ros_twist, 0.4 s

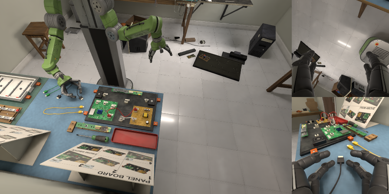R 448 -5 46, 46 79 -41, 87 -50 0, 44, tips 18 -30 130, 18 30 131, -18 23 146, -18 -23 146. L 126 524 175, -17 20 -96, 35 -90 -25, 126, tips 18 74 147, 18 -74 147, -18 -74 147, -18 74 147. Base. Camera 911 537 825, -55 -8 -83, -15 99 1

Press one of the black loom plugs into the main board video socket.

right_twist: {linear: {x: 0.016, y: 0.027, z: -0.038}, angular: {x: 0.04, y: -0.04, z: 0.00}}
right_gripper: {position: 0.044}
right_thumb: {thumb_x: 0.000, thumb_y: 0.000, thumb_z: 0.000}
right_index: {index_x: 0.000, index_y: 0.000, index_z: 0.000}
right_middle: {middle_x: 0.000, middle_y: 0.000, middle_z: 0.000}
right_ring: {ring_x: 0.000, ring_y: 0.000, ring_z: 0.000}
left_twist: {linear: {x: 0.001, y: 0.000, z: 0.000}, angular: {x: 0.00, y: 0.00, z: 0.00}}
left_gripper: {position: 0.126}
left_thumb: {thumb_x: 0.000, thumb_y: 0.000, thumb_z: 0.000}
left_index: {index_x: 0.000, index_y: 0.000, index_z: 0.000}
left_middle: {middle_x: 0.000, middle_y: 0.000, middle_z: 0.000}
left_ring: {ring_x: 0.000, ring_y: 0.000, ring_z: 0.000}
cmd_vel: {linear: {x: 0.000, y: 0.000}, angular: {z: 0.000}}
